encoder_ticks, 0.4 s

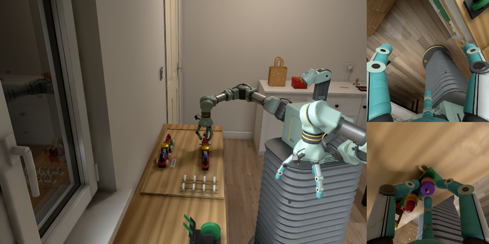R joints 112 80 -119 99 -118 98 -9, 402 -519 863, 0 0 -100, -100 6 0, 40, tips 0 -28 146, 24 14 146, -24 14 146. L joints 148 66 -117 105 -116 142 -48, 364 398 1131, 0 0 -100, 85 -52 0, 142, tips 0 82 147, 71 -41 147, -71 -41 147. Torso joints 295. Base. Camera 965 1107 1697, -23 -89 -39, -97 25 0
3317,2962,696,3170,711,3165,1945,40,0,-28,146,24,14,146,-24,14,146,3734,2797,713,3243,723,3660,1503,142,0,82,147,71,-41,147,-71,-41,147,295,0,0,2048

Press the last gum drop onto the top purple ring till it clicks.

3347,3014,705,3072,681,3226,1767,36,0,-27,147,22,13,146,-23,13,146,3734,2796,714,3243,724,3660,1503,142,0,82,147,71,-41,147,-71,-41,147,295,0,0,2048
